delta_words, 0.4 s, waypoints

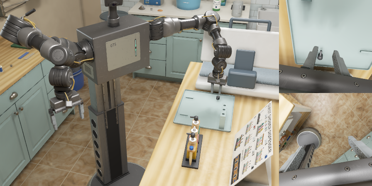R -314 822 1102, 0 100 0, -80 0 -60, 110. L 454 1129 1786, 1 100 4, -91 -1 41, 37. Base. Camera 1230, -1 53 85, 100 3 0

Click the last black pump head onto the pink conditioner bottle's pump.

R right 0 L right 33 down 26 away 61 tipnear 2 cw 2 B500500500
